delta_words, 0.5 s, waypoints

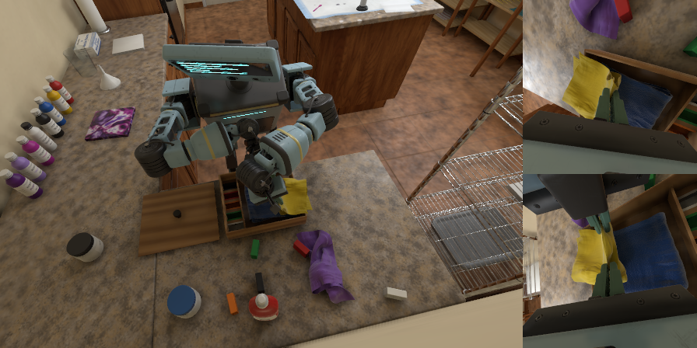R 4 745 492, 40 77 -50, -92 36 -17, 3. L 19 749 408, 35 93 10, -92 36 -17, 4. Base. Camera 1763, -4 82 57, 100 5 0

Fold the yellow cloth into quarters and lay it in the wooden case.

R left 36 down 23 near 7 tipaway 0 close 1 L left 35 down 23 near 7 tipright 1 close 1 B500500500
